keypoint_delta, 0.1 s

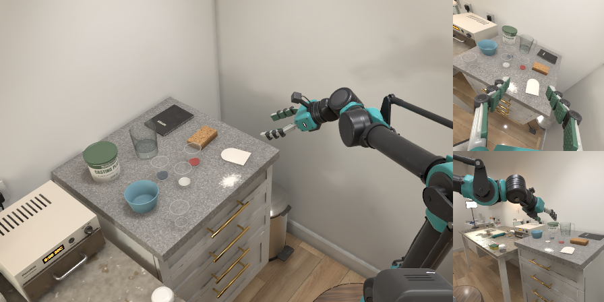R 106 859 1101, -75 54 37, 40 -7 91, 80. Camera 1093, -2 66 76, 100 4 0

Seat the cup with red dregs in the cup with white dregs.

R448506520507513497508515496
